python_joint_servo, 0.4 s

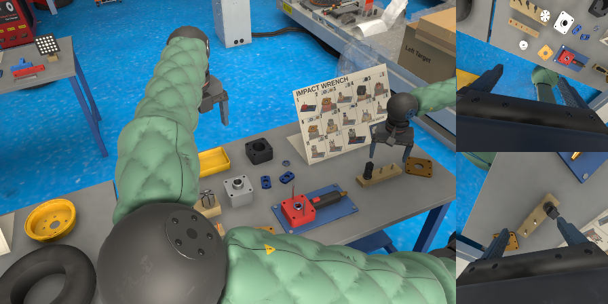R joints 80 59 -87 135 -98 90 -55, 541 -208 137, 0 0 -100, 75 66 0, 95. L joints -14 128 27 110 127 -84 32, 638 414 502, 0 0 -100, 0 -100 0, 110. Torso joints 660. Camera 3 675 1035, 66 -33 -67, -52 -85 -9
right.servo_j([1.391, 1.024, -1.515, 2.359, -1.716, 1.562, -0.966])
right.gripper.move(0.095)
left.servo_j([-0.252, 2.243, 0.467, 1.920, 2.225, -1.470, 0.563])
left.gripper.move(0.110)
torso.move(0.660)

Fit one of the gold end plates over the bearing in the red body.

right.servo_j([1.354, 1.234, -1.539, 2.374, -1.754, 1.501, -1.113])
right.gripper.move(0.104)
left.servo_j([-0.254, 2.245, 0.468, 1.918, 2.225, -1.470, 0.562])
